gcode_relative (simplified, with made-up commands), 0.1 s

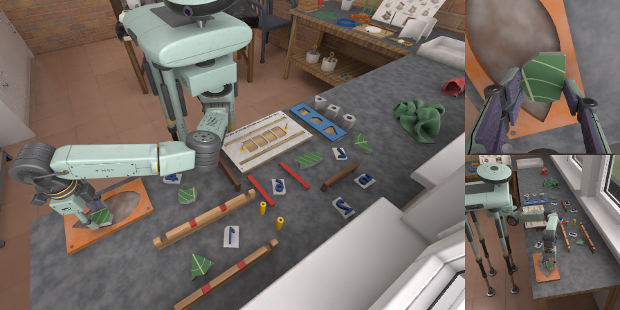R 428 -539 52, 0 0 -100, 94 -33 0, 50. Base. Camera 892 -334 638, -57 34 -75, 54 84 -2

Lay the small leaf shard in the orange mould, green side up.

G91 G1 X-0.6 Y-0.3 Z-1.8 A0.0 B0.0 C0.0 S37.9
